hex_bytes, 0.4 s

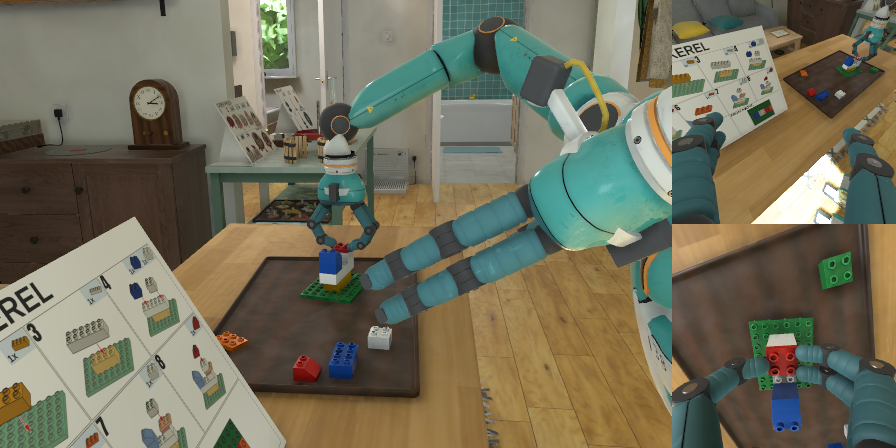R 5 351 1082, 1 100 0, 93 -1 -36, 25, tips 0 -23 129, 12 19 130, -12 19 130. L 85 142 397, -55 58 60, 74 2 67, 126, tips 0 75 145, 12 -74 147, -12 -74 147. Base. Camera 423, -1 27 96, 100 3 0

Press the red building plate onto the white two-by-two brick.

8027F77F9800800800EAC8007FB8108008008008007EF7F5800800800800800800000800800800800800800800800800800800800
